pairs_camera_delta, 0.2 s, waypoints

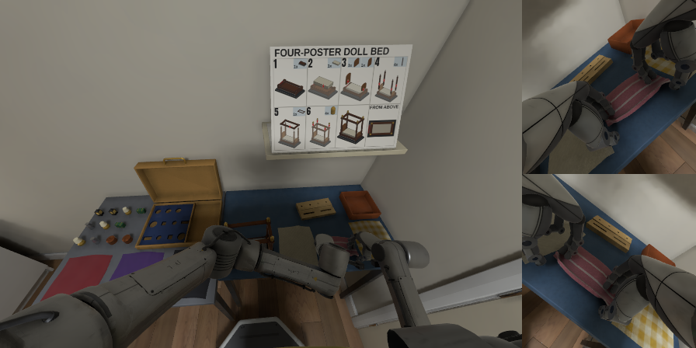R 398 331 744, -6 76 64, -18 -64 75, 33, tips 15 26 134, 26 75 136, 7 75 135, -11 43 71. L 263 336 740, 7 76 65, -13 65 -75, 32, tips 15 -26 134, 26 -75 135, 7 -75 136, -11 -43 72. Base. Head -4 45. Camera 785, 0 -71 -71

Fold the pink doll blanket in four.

R: position x=+0 y=+5 z=-6 rotation rx=-1.1 ry=+0.0 rz=+0.0 grip=-1 thumb thumb_x=+0 thumb_y=+0 thumb_z=+0 index index_x=+0 index_y=+0 index_z=+0 ring ring_x=+0 ring_y=+0 ring_z=+0 | L: position x=+0 y=+5 z=-5 rotation rx=-1.1 ry=+0.0 rz=+0.0 grip=+1 thumb thumb_x=+0 thumb_y=+1 thumb_z=+0 index index_x=+0 index_y=+0 index_z=+0 middle middle_x=+0 middle_y=+0 middle_z=+0 ring ring_x=+0 ring_y=+0 ring_z=-1 | base forward=+0 left=+0 turn_left=+0.0
